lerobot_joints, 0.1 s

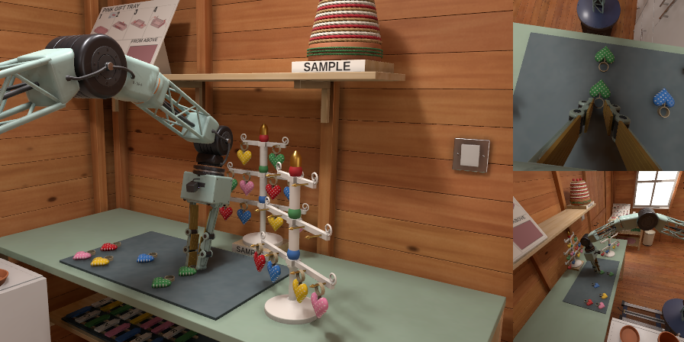R joints -7 67 51 1 75 6, 1001 123 39, -22 0 -98, -1 100 0, 26. Torso joints 157. Base. Camera 81 -736 510, 80 57 -17, 58 -81 1
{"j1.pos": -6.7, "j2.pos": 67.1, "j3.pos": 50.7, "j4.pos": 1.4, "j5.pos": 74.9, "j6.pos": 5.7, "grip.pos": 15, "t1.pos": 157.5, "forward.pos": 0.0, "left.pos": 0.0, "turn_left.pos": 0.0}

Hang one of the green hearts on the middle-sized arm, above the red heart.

{"j1.pos": -6.7, "j2.pos": 66.9, "j3.pos": 50.8, "j4.pos": 1.4, "j5.pos": 75.1, "j6.pos": 5.7, "grip.pos": 7, "t1.pos": 157.5, "forward.pos": 0.0, "left.pos": 0.0, "turn_left.pos": 0.0}
